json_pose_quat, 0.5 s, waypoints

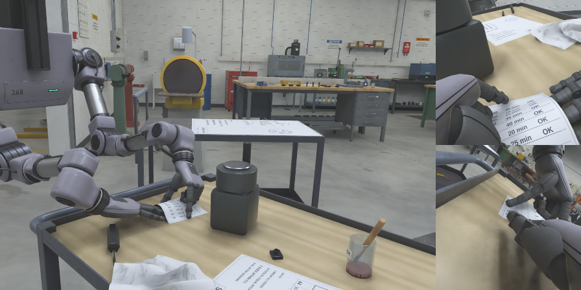R 599 -62 808, 5 22 -97, 22 95 22, 28, tips 55 104 74, 30 141 100, 5 153 102, -20 145 97, -44 121 88. L 641 77 848, -10 -41 -91, -99 14 4, 76, tips 15 13 121, 27 -112 122, 5 -44 75, -11 -40 66, -27 -38 60. Base. Camera 1282 -643 1267, -56 80 -23, 81 58 3
{"right": {"position": [0.599, -0.062, 0.808], "rotation": [0.013, 0.112, 0.987, 0.112], "gripper": 0.028, "thumb": [0.055, 0.104, 0.074], "index": [0.030, 0.141, 0.100], "middle": [0.005, 0.153, 0.102], "ring": [-0.020, 0.145, 0.097], "little": [-0.044, 0.121, 0.088]}, "left": {"position": [0.641, 0.077, 0.848], "rotation": [0.176, 0.642, -0.735, 0.127], "gripper": 0.076, "thumb": [0.015, 0.013, 0.121], "index": [0.027, -0.112, 0.122], "middle": [0.005, -0.044, 0.075], "ring": [-0.011, -0.040, 0.066], "little": [-0.027, -0.038, 0.060]}, "base": [0.000, 0.000, 0.000]}

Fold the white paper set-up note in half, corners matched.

{"right": {"position": [0.598, -0.063, 0.808], "rotation": [0.014, 0.116, 0.987, 0.112], "index": [0.030, 0.143, 0.097], "little": [-0.045, 0.122, 0.085]}, "left": {"position": [0.634, 0.078, 0.888], "rotation": [0.180, 0.642, -0.736, 0.120], "gripper": 0.069, "thumb": [0.015, 0.011, 0.123], "index": [0.026, -0.103, 0.125], "middle": [0.005, -0.043, 0.075], "little": [-0.027, -0.038, 0.061]}}
